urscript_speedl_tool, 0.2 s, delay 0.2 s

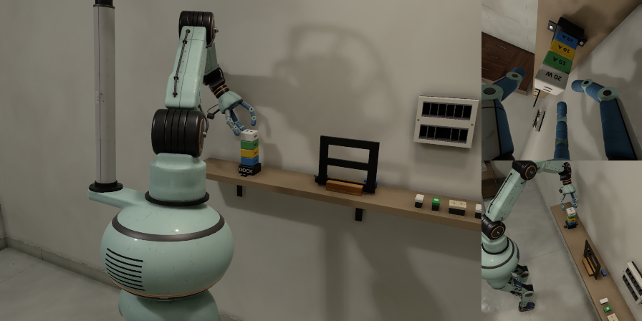R 19 361 1553, 57 77 -28, 53 -9 84, 66, tips 0 -69 146, 23 13 147, -23 13 146. Base. Camera 533, 0 30 95, 100 1 0

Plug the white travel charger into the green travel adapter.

speedl(in_tool([-0.062, -0.024, 0.000, 0.31, 1.10, 0.46]), a=5)
rq_move(136)
set_thumb([0.000, 0.000, 0.000])
set_index([0.000, 0.000, 0.000])
set_middle([0.000, 0.000, 0.000])
set_base([0.000, 0.000, 0.00])
